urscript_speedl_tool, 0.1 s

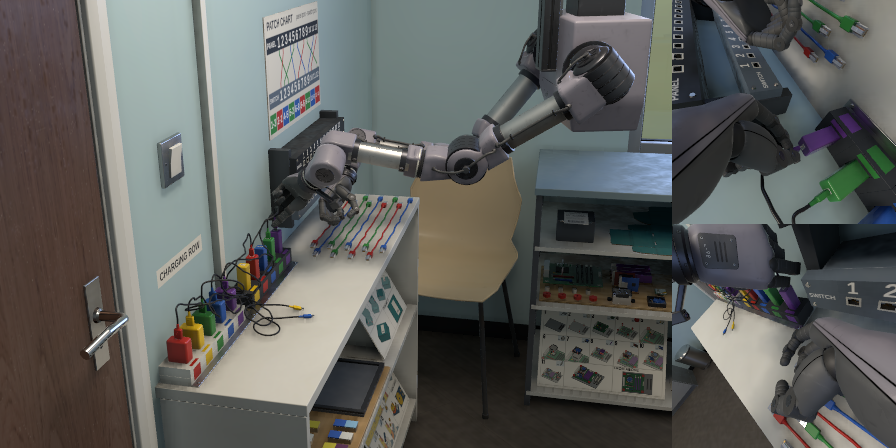R 5 695 1957, 41 50 -76, -90 35 -25, 9, tips 15 29 109, 22 63 110, 5 44 74, -11 40 66, -27 37 60. L -167 664 1889, -75 65 -11, -2 -19 -98, 5, tips 22 -38 125, 21 -52 120, 5 -66 125, -11 -32 67, -26 -32 61. Base. Camera 785, -1 34 94, 100 3 0

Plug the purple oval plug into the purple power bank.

speedl(in_tool([0.000, 0.000, 0.000, 0.00, 0.00, 0.00]), a=5) # right
rq_move(230) # right
set_thumb([0.000, 0.000, 0.000]) # right
set_index([0.000, 0.000, 0.000]) # right
set_middle([0.000, 0.000, 0.000]) # right
set_ring([0.000, 0.000, 0.000]) # right
set_little([0.000, 0.000, 0.000]) # right
speedl(in_tool([0.002, -0.005, 0.002, 0.06, 0.06, -0.04]), a=5) # left
rq_move(255) # left
set_thumb([0.000, 0.000, 0.000]) # left
set_index([0.000, 0.000, 0.000]) # left
set_middle([0.000, 0.000, 0.000]) # left
set_ring([0.000, 0.000, 0.000]) # left
set_little([0.000, 0.000, 0.000]) # left
set_base([0.000, 0.000, 0.00])
